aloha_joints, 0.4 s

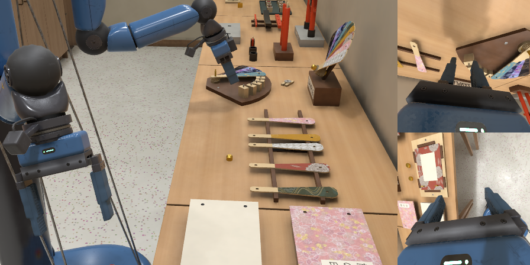R joints 43 -7 129 0 -98 -149, 354 -473 992, 31 -29 -91, -93 -30 -22, 94. L joints 27 -7 114 3 -84 -7, 436 387 909, 37 14 -92, -34 94 1, 36. Torso joints 756. Base. Camera 679 -992 1435, -22 86 -46, 97 25 0
[0.475, -0.123, 1.993, 0.045, -1.463, -0.125, 0.38, 0.753, -0.116, 2.255, 0.000, -1.704, -2.597, 1.00, 0.756, 0.000, 0.000, 0.000]

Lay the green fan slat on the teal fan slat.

[0.156, -0.123, 1.972, -0.063, -1.435, 0.149, 0.38, 0.753, -0.116, 2.255, 0.000, -1.704, -2.597, 1.00, 0.756, 0.000, 0.000, 0.000]
